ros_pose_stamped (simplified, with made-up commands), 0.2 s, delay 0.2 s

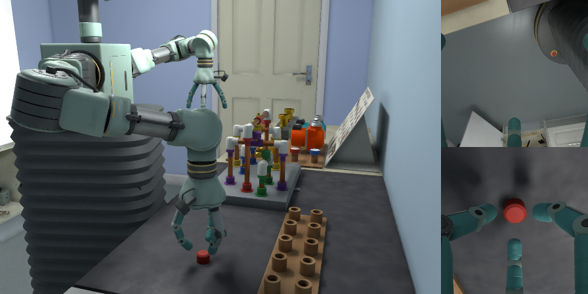R 404 -446 44, 0 0 -100, -67 74 0, 44, tips 0 -30 146, 26 15 146, -26 15 147. L 334 301 217, 0 0 -100, 0 -100 0, 142, tips 0 82 147, 71 -41 147, -71 -41 147. Base. Camera 491 -1178 441, -7 97 -25, 100 7 0
right_pose: {position: {x: 0.4044, y: -0.4460, z: 0.0445}, orientation: {x: -0.361, y: 0.932, z: 0.002, w: 0.001}}
right_gripper: {position: 0.0441}
right_thumb: {thumb_x: 0.0000, thumb_y: -0.0298, thumb_z: 0.1464}
right_index: {index_x: 0.0261, index_y: 0.0148, index_z: 0.1464}
right_middle: {middle_x: -0.0263, middle_y: 0.0151, middle_z: 0.1467}
left_pose: {position: {x: 0.3339, y: 0.3007, z: 0.2165}, orientation: {x: -1.000, y: 0.000, z: 0.001, w: 0.001}}
left_gripper: {position: 0.1421}
left_thumb: {thumb_x: 0.0000, thumb_y: 0.0820, thumb_z: 0.1466}
left_index: {index_x: 0.0711, index_y: -0.0410, index_z: 0.1465}
left_middle: {middle_x: -0.0711, middle_y: -0.0410, middle_z: 0.1465}
base: {forward: 0.0000, left: 0.0000, turn_left: 0.000}

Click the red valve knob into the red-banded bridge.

right_pose: {position: {x: 0.4050, y: -0.4442, z: 0.0448}, orientation: {x: -0.362, y: 0.932, z: 0.002, w: 0.001}}
right_gripper: {position: 0.0440}
right_thumb: {thumb_x: 0.0000, thumb_y: -0.0291, thumb_z: 0.1464}
right_index: {index_x: 0.0262, index_y: 0.0148, index_z: 0.1463}
right_middle: {middle_x: -0.0255, middle_y: 0.0145, middle_z: 0.1467}
left_pose: {position: {x: 0.3338, y: 0.3008, z: 0.2165}, orientation: {x: -1.000, y: 0.000, z: 0.001, w: 0.000}}
base: {forward: 0.0001, left: 0.0000, turn_left: 0.000}
